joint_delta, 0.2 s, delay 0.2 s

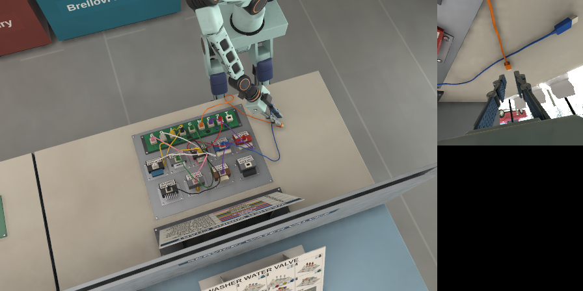R joints 68 46 46 130 35 16 -122, 454 -17 61, 37 53 -76, -82 57 0, 24. Torso joints 391. Base. Camera 1027 -538 1550, -34 15 -93, 34 94 3

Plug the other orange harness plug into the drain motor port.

R498521497497495484494500
